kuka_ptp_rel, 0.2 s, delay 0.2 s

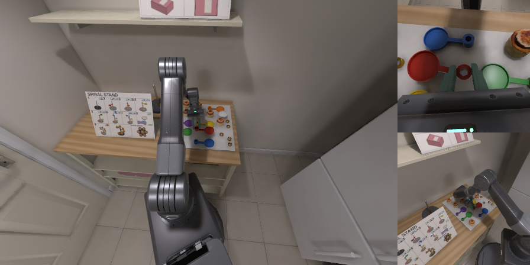R joints 23 67 63 -5 92 -5, 464 -267 906, -64 19 -74, 28 96 0, 28. Torso joints 541. Base. Head -24 50. Camera -97 -33 1578, 59 -26 -77, -41 -91 0

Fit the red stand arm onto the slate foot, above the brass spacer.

PTP_REL {A1 0.42, A2 1.25, A3 -9.28, A4 9.54, A5 6.49, A6 12.86}
GRIP(0.0)
